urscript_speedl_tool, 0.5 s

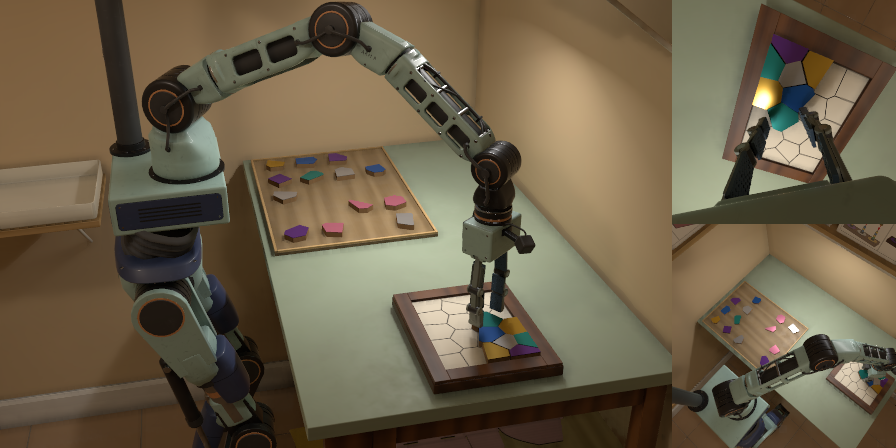R 248 844 1265, 0 100 -1, -68 -1 -73, 55. Base. Camera 907, -1 47 89, 100 3 0

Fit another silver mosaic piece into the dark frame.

speedl(in_tool([-0.122, -0.027, -0.037, 0.01, 0.01, -0.12]), a=5)
rq_move(139)
set_base([0.000, 0.000, 0.000])
